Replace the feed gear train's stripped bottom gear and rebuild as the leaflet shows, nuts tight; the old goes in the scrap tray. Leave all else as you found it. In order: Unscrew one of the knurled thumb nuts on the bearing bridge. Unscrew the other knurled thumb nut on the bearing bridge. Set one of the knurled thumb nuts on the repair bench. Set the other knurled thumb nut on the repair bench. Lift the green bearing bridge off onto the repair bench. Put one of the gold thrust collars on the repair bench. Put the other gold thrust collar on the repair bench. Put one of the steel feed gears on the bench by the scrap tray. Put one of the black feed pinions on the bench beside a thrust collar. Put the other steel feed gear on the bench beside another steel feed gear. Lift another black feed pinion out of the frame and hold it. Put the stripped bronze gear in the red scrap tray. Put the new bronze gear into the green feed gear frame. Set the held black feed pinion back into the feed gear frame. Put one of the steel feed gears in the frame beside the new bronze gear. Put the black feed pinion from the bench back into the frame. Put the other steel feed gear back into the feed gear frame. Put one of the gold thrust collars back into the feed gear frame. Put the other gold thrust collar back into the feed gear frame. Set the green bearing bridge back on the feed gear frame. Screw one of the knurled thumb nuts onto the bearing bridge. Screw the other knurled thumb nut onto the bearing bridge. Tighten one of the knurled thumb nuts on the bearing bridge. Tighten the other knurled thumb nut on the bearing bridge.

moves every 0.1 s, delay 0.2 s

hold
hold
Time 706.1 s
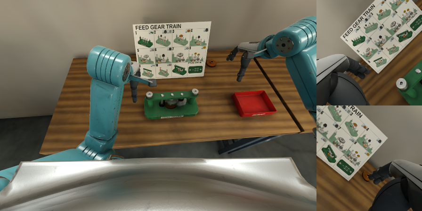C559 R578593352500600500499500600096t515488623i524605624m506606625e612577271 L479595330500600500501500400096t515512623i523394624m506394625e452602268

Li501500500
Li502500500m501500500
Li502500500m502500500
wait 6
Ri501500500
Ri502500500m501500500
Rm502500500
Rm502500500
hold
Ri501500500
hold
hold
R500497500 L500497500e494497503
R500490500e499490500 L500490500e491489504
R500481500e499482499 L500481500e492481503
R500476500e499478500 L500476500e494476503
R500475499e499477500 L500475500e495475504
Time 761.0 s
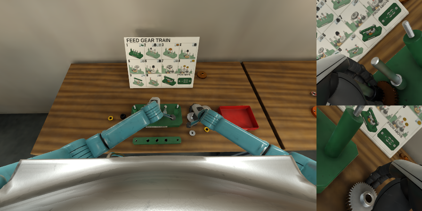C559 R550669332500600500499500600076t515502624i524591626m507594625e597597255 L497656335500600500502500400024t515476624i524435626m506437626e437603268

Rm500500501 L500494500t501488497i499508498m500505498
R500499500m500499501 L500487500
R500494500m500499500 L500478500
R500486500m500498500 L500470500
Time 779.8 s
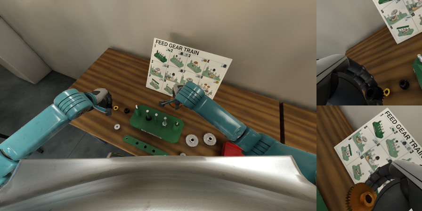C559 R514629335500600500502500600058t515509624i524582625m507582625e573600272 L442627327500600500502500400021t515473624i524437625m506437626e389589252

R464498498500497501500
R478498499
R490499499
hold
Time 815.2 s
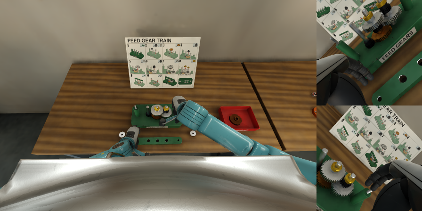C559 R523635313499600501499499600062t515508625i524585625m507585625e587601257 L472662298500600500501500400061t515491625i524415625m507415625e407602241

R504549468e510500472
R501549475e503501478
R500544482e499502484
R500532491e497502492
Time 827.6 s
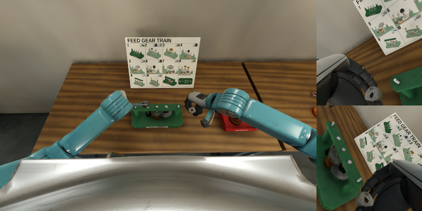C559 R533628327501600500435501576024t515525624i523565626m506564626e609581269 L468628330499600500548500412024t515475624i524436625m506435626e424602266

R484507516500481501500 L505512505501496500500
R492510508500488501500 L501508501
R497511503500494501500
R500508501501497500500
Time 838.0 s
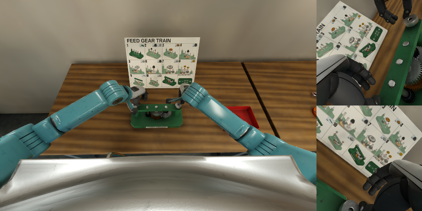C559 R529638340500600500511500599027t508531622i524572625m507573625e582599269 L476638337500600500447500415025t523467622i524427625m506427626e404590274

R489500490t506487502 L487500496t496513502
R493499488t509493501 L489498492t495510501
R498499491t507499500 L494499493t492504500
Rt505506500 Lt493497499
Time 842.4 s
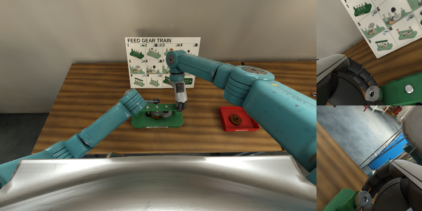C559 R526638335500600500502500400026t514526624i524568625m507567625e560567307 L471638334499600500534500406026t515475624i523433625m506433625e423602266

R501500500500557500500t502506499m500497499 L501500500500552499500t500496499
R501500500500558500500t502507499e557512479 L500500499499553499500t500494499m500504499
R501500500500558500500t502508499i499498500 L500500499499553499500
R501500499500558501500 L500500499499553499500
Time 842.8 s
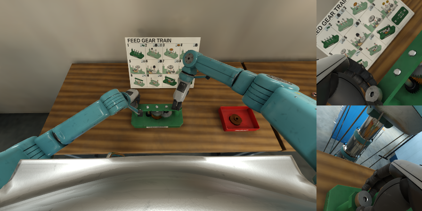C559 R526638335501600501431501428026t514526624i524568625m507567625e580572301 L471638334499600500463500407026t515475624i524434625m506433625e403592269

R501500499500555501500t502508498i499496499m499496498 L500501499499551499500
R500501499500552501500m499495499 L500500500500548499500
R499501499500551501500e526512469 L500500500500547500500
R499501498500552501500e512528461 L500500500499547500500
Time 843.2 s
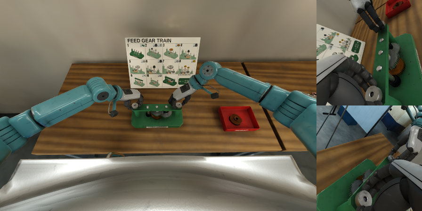C559 R526638335501600500400501500026t514526624i524567625m506566625e598575289 L471638334499600500410500457026t515475624i524434625m506434625e395579279

R500501499501553500500e500536459 L500500500499548500500
R500501499501553500500 L500500499499549499500
R500501499501554500500 L500500499499550499500
R499501499500556499500 L501500500500552500500
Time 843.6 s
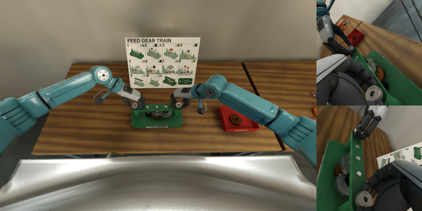C559 R526638335500600500428500569026t514526624i524567625m506566625e600587274 L471638334500600500403500525025t516475624i524434625m506434625e404575291

R499501499500558499500 L501500499500545500500
R499501500501559499500t503509499 L500500499500526500500t497494499
R499501499501550499500 L500500500
R499501499501528499500 Lt494493499
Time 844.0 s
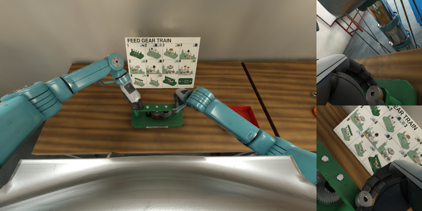C559 R525638335499600499502501600026t514526624i524567625m506565625e582601265 L471638334501600500433501574025t518475624i524434625m506435625e418573300

hold
hold
R500500500t505509498
Rt505517496i499493499m500492497 Lt495485496i499505499m500507498
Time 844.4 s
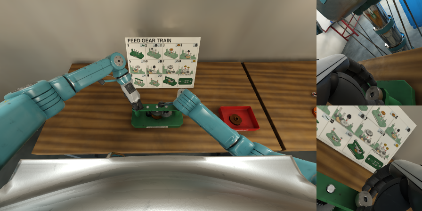C559 R526638335499600500527500596025t513526625i524567625m506566626e575603264 L471638334500600500434500575025t518475625i524434625m506434625e419572300

Rt506527490i498488497m500487494 Lt497475491i499511497m500512495
R499501500500503500500t507533486i498484495m500484492 L501500500500503500500t498469488i498514496m499515494
R499501500500516500500 L501500500500516500500t497469488m499515493
R499501500500530500500t507533487i498483495m499483493 L502500500500530500500t497468488i498514496m499517493
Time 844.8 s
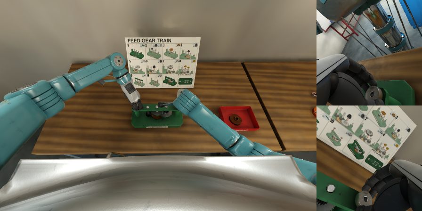C559 R526638335500600500528500596024t514528624i524566625m507566625e574603264 L471638334500600500435500576023t518473624i524436625m506434625e419572300

R499501500500537500500 L502500500500537500500
R499501500499536499500i497484495 L502500500500536500500t496468487
R500501500499523499500 L502500500500524500500
Rt511534487m499482493
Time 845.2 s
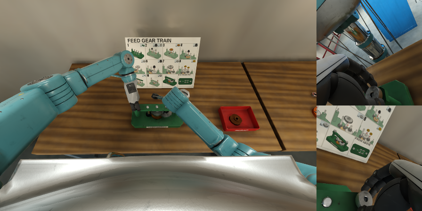C559 R526638335500600500568500573023t511528624i525565625m506566625e559605265 L471638334501600500475500597022t520473624i524436625m505436625e432569304

Lt491469487i498515495
R500501499500501500500t513534486m499482492
hold
Rt511526491i497488496m499486494 Lt496477492i498511497m501512495
R500500500t504509498i499496499m500495498 Lt497492498i499504499m501504499
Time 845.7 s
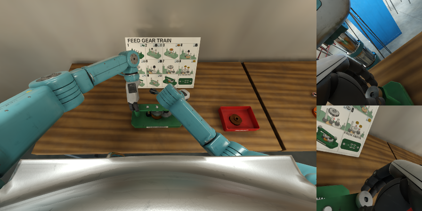C559 R526638335500600500573500568023t510528624i525565625m506566625e557604265 L471638334500600500483501599021t521472624i525436625m504436625e434569305

Rt500499500i500501500m500501500 Lt500501500i500499500m500499500e499496502
Rt500499500i500501500m500501500 Lt499501500i500499500
Rt500498500i500502500m500501500 L501499500t498501500i500498500m500498500
R500494499500501500500t501498500i500502500m500502500e502498504 L501494500t498502500i500498500m500497500
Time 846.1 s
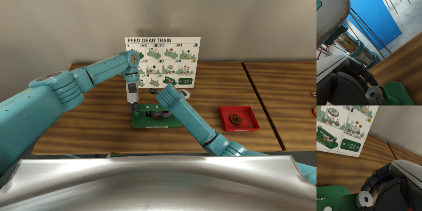C559 R525638335500600500573500568026t510526624i525566625m507568626e556604265 L471638334500600500483500599024t523474624i525434625m504435625e433568305

R501487499500500500500t501494500i500505500m500505500 L500487500t497505500i499494500m500494500
R502478500500497500500t503490500i499512500m500511500 L499480499500497500500t495510500i499489500m501489500
R504475499500493500500t504486500i499515500m500514500 L497476499500493500500t495514500i499485500m501485500
R510480497500484500500t504488500 L495481498500485500500i499488500m502487500
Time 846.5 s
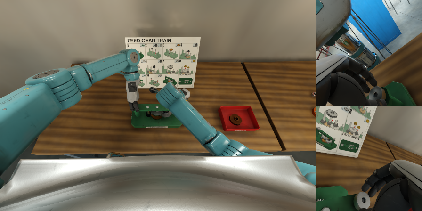C559 R526634335500600500573500568034t510522624i525571625m506571626e557604267 L471634334501600500483500599033t520478624i525430626m504430625e430566306

R516487495500475500500 L492489497500476500500
R522491493499465500500t501497500 L489494496500467500500m501497500
R525492491499458500500e566491487 L487495495500460500500t499501500
R526492490500456500500e572482486 L486496494500455500500
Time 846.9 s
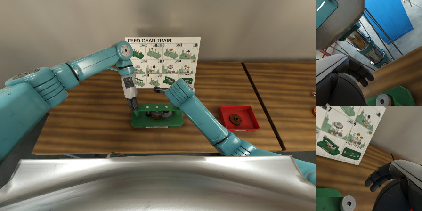C559 R532626333500600500544500590060t515509624i524584625m507584626e572604264 L468627333500600501451499587059t516490624i524416626m506416625e417567302

R525492491500457501500 L485496494500453499500
R521492493500463501500 L485496494500452499500
R517494494500471501500 L484496494499452499500e455496463
R512496496500481501500 L484495494499452499500
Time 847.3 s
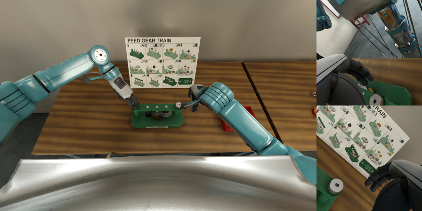C559 R542623329501600500485500599060t515509624i524584625m506584626e599594259 L462625331499600501407499537060t515491624i524416626m506416625e396569289

R507498498499489501500 L485495494500453499500
R504499499499495500500 L486495494500454500500
L487496494500457499500
L490496496500464499500
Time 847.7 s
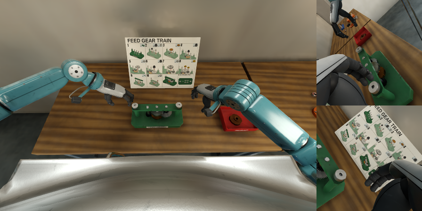C559 R545622327500600500466500594060t515509624i524584625m506584626e608589257 L456623329499600500403499477060t515491624i524416626m506416625e381565275

L492497497500472499500
L494498498500481500500
L496499499500488500500
L498500500500494500500
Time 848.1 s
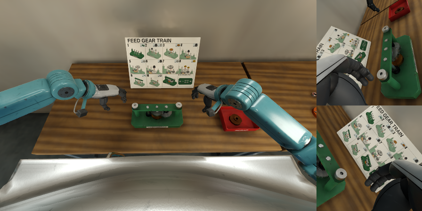C559 R546622327500600500465500594060t515509624i524584625m506584626e608588258 L452622327500600500424500434060t515491624i524416626m506416625e376565267

hold
hold
L500500500
hold
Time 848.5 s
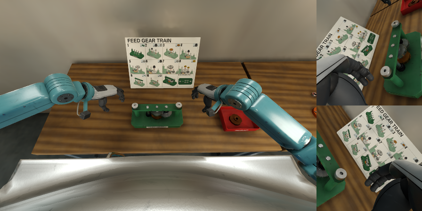C559 R546622327500600500465500594060t515509624i524584625m506584626e608589257 L451622327500600500430500429060t515491624i524416626m506416625e376565267

hold
hold
hold
hold
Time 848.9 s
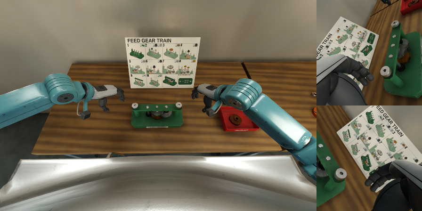C559 R546622327500600500465500594060t515509624i524584625m506584626e608589257 L451622327500600500430500429060t515491624i524416626m506416625e376565267

hold
hold
hold
hold
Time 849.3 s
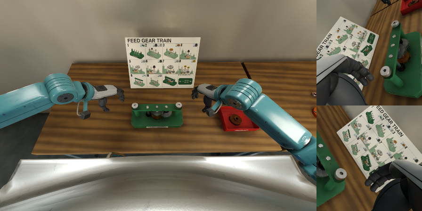C559 R546622327500600500465500594060t515509624i524584625m506584626e608589257 L451622327500600500430500429060t515491624i524416626m506416625e376565267

done
